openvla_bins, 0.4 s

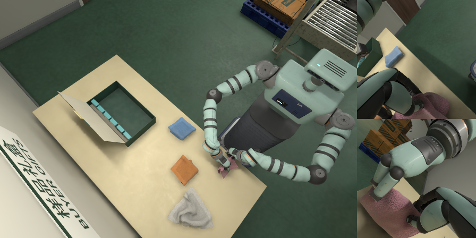R 260 272 1172, 7 53 84, 72 56 -41, 4, tips 15 33 103, 20 50 105, 4 50 105. L 317 221 1199, 8 53 84, 72 55 -42, 5, tips 7 -31 103, 14 -47 104, 3 -50 104. Base. Camera 1257, 7 -41 -91

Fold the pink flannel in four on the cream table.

114 118 136 123 132 125 0 128 128 128 128 128 128 128 128 128 114 118 137 123 132 126 0 128 128 128 128 128 128 128 128 128 128 128 128
